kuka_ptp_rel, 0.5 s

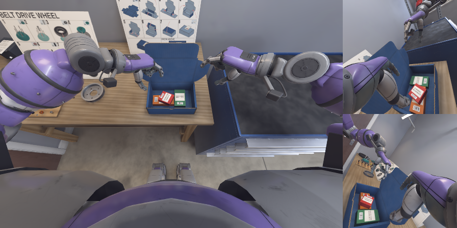R joints 43 80 -50 128 109 -17 -39, 382 -142 221, 28 44 -85, 47 71 52, 46, tips 15 5 124, 15 88 125, 6 43 74, -10 40 66. L joints 47 54 -46 128 63 -55 9, 383 72 181, 5 -22 -97, -61 76 -21, 46, tips 15 -5 124, 15 -88 125, 6 -43 74, -10 -40 66. Torso joints 525. Base. Head 0 66. Camera 81 0 537, 41 0 -91, 0 -100 0

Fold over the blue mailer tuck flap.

R: PTP_REL {A1 -11.95, A2 -4.42, A3 13.85, A4 -3.90, A5 23.51, A6 1.60, A7 -24.31}
R: GRIP(45.4)
L: PTP_REL {A1 -6.92, A2 10.82, A3 7.10, A4 -4.18, A5 25.64, A6 22.86, A7 -33.10}
L: GRIP(44.8)
